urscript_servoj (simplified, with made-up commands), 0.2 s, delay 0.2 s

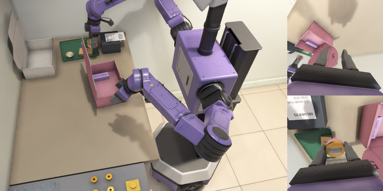R joints 149 56 31 97 -40 -86 42, 534 -364 121, 18 2 -98, -13 99 0, 55. L joints 135 55 68 125 -56 -70 46, 463 102 183, 42 -36 -83, 67 74 1, 44. Torso joints 602. Base. Camera 526 818 1047, -16 -62 -77, -98 20 4
right: servoj([2.6072, 0.9765, 0.5440, 1.7011, -0.6933, -1.5079, 0.7250])
right: rq_move(105)
left: servoj([2.3563, 0.9681, 1.1948, 2.1824, -0.9817, -1.2254, 0.8027])
left: rq_move(135)
set_torso([0.602])
set_base([0.000, 0.000, 0.0000])

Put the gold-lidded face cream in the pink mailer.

right: servoj([2.5457, 0.7004, 0.6677, 1.8126, -0.6325, -1.3658, 0.9738])
right: rq_move(112)
left: servoj([2.3564, 0.9695, 1.1947, 2.1837, -0.9825, -1.2247, 0.8027])
set_base([0.000, 0.000, 0.0001])
